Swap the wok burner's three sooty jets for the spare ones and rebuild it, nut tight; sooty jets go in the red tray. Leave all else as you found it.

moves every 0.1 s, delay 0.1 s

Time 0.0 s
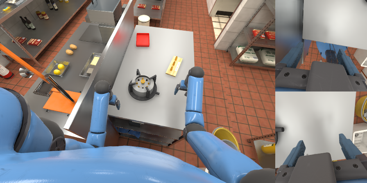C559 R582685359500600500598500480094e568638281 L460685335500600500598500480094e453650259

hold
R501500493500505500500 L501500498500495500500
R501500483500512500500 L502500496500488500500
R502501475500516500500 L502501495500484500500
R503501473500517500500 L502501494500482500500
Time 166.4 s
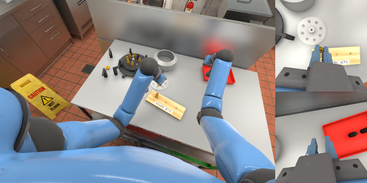C559 R614650400516580558597499474024e578628293 L532641361535588533570499428011e476640293

R448489509507489499500 L471501545501496500500
R455490508506491499500 L471501545500496500500
R465492507504493500500 L471500545500496500500
R478496504502495500500 L471500544501497500500
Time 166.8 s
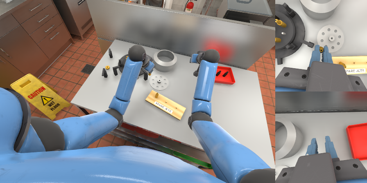C559 R593645404508574567599499489024e571631292 L519641382533588535573499432011e472636303

R492499501501498500500 L472501544501497501500
R499499500 L473503543501496501500
L474508541501496500500
L479513532
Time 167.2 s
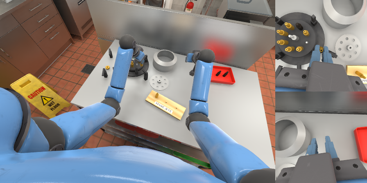C559 R589644404506573568600499492024e570631291 L507643401531588537577500436011e468630313

L488516517500498500500
L496514506
hold
L500500499
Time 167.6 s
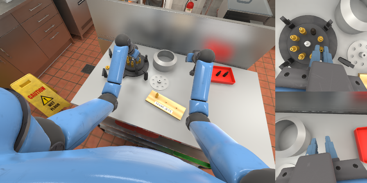C559 R589644404506573568600500492024e570631291 L502649408530588538578500438011e467629314

hold
L500500500
L500502500
L501505500
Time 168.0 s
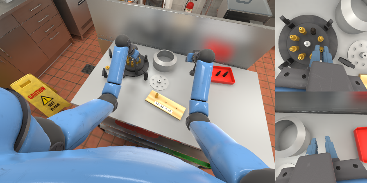C559 R589644404506573568600500492024e570631291 L502649408530587538578500438011e467629314

L501508499
L500508499
L500508499
L500509500
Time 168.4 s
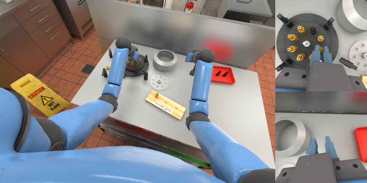C559 R589644404506573568600500492024e570631292 L502653408530587538578500438011e467630313

L500506500
L500502500
hold
R500500500
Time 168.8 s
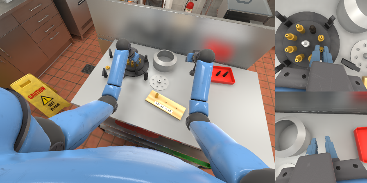C559 R589644405506573568600500492024e570631292 L502655408530587538578500438011e467631313

hold
L500500500499500500513
hold
hold
hold
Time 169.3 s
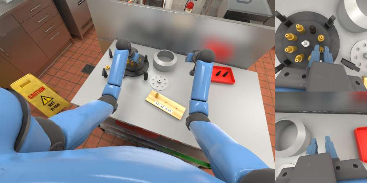C559 R589644404506573568600500492024e570631291 L502655408530588537578500438024e467631313

hold
hold
R492500502500499500500 L500495500
R478500505500496500500 L500486499
R464499508500494500500 L498482495500498500500
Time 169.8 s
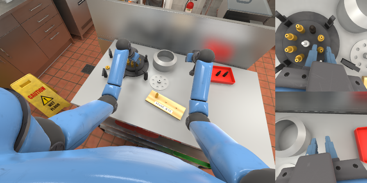C559 R586644405505573568600500493024e569631292 L502653408530588537578500438024e467630314

R453499511500493500500 L496485489500496500500
R447500512500492500500 L493489479500494500500
R445499512500492500500 L490493468500491500500
R445498512500491500500 L488496461500489500500
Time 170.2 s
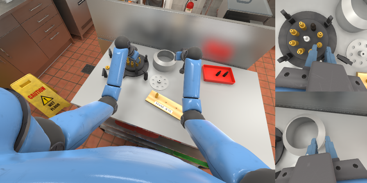C559 R565645410497573568600499504024e561629295 L500647401527588540583500444024e466634308

R446499512500491500500 L488497457500489500500
R447500512500491501500 L488497456500489500500
R446499513501491501500 L487498457500488500500
R446499513501492500500 L489499463499490500500
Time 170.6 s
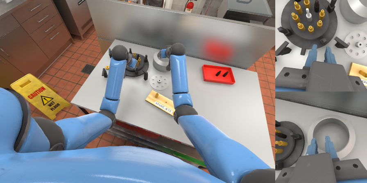C559 R541644416488573567598500518024e553624301 L494646383520587545591500459024e464643293

R446500512500492500500 L492499472499493500500
R446499512500491500500 L495499483500495500500
R448499512500491500500
R454499510500493500500 L500500499
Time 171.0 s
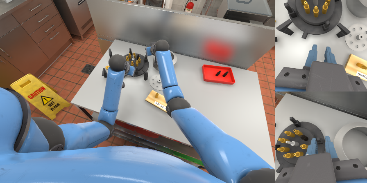C559 R517644421479573565595499531024e544615307 L491645372515587546595500469024e463645287

R465500507500495500500
R479500504500496501500
R492499501
R499499500500500500500
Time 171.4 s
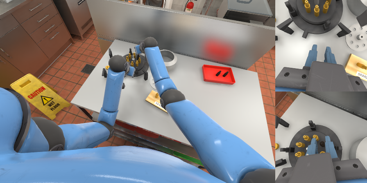C559 R504644424474573564593500537024e540610310 L491645372515587546595500469024e463645287

hold
L500500500
R501505500
R501516501
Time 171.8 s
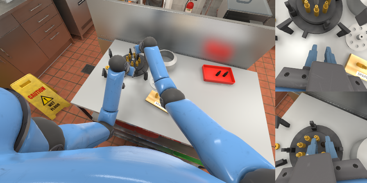C559 R503644424475573564593500537024e539610310 L491645372515587546595500469024e463645287

R501522501501500501500
R501519501
R501513500500500500500
hold
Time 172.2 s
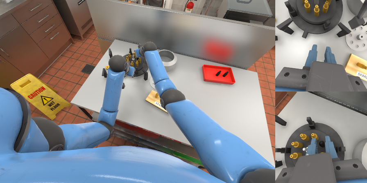C559 R504653425474572564593500537024e540610310 L491645372515587546595500469024e463645287

hold
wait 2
R500500500500500500476
hold
hold
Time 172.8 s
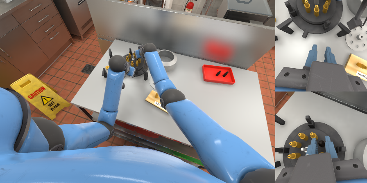C559 R504654425474572564593500537024e540610310 L491645372515587546595500469024e463645287

hold
hold
hold
R500494499
